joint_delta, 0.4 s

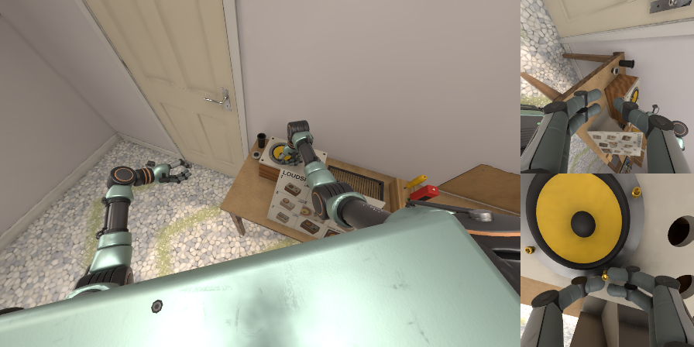R joints 30 3 59 2 -89 100, 572 -264 938, 0 0 -100, -21 -98 0, 2, tips 0 -12 129, 12 8 131, -12 7 130. L joints 12 19 81 66 -70 111, 576 209 1031, 41 -68 -61, 32 -52 79, 17, tips 0 17 145, 12 -16 147, -12 -17 147. Torso joints 924. Base. Camera 121 -14 1670, 50 -11 -86, -21 -98 0

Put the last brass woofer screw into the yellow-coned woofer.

R502500485500513500499t500500499i500498499m500500500 L500500500500500500499t500500500i500500500m500500500 B500500500
